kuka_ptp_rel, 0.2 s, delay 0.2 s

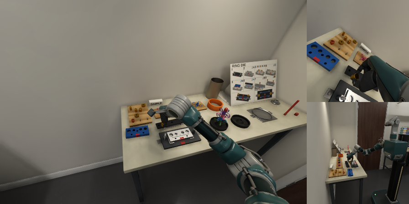R joints 39 40 -32 117 35 -93 39, 544 -155 81, 1 0 -100, 100 5 1, 7, tips 15 31 124, 15 61 125, 6 45 63, -10 41 57, -22 41 52. Torso joints 618. Base. Head -11 38. Camera 138 -20 552, 77 -15 -62, -19 -98 0

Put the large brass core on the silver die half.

PTP_REL {A1 -3.12, A2 2.35, A3 1.18, A4 2.03, A5 0.24, A6 1.65, A7 0.67}
GRIP(0.0)
